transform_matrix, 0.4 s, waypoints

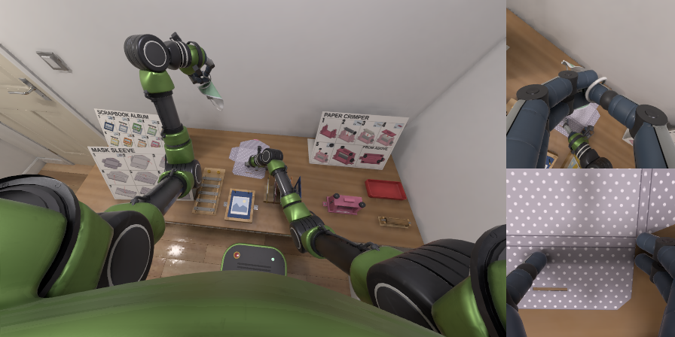R 596 32 19, 32 -2 -95, 2 -100 3, 90, tips 0 -54 146, 12 53 147, -12 53 146. L 675 242 499, 62 0 -79, 45 -82 35, 0, tips 0 3 142, 12 -2 144, -12 -5 145. Base. Head 6 60. Camera 101 8 861, 49 5 -87, 10 -99 0
right matrix: 0.949 0.019 0.315 0.596 0.028 -0.999 -0.022 0.032 0.314 0.030 -0.949 0.019; gripper: 0.090; thumb: 0.000 -0.054 0.146; index: 0.012 0.053 0.147; middle: -0.012 0.053 0.146
left matrix: 0.646 0.449 0.617 0.675 0.572 -0.821 -0.001 0.242 0.506 0.353 -0.787 0.499; gripper: 0.000; thumb: 0.000 0.003 0.142; index: 0.012 -0.002 0.144; middle: -0.012 -0.005 0.145
base: 0.000 0.000 0.000
head: 0.103 1.048

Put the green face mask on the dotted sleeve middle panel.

right matrix: 0.968 0.064 0.243 0.574 0.068 -0.998 -0.008 0.012 0.242 0.024 -0.970 0.021; gripper: 0.089; thumb: 0.000 -0.054 0.145; middle: -0.012 0.052 0.147
left matrix: 0.646 0.449 0.617 0.676 0.571 -0.821 0.000 0.242 0.506 0.353 -0.787 0.499; thumb: 0.000 -0.012 0.133; index: 0.012 0.008 0.138; middle: -0.012 0.009 0.138
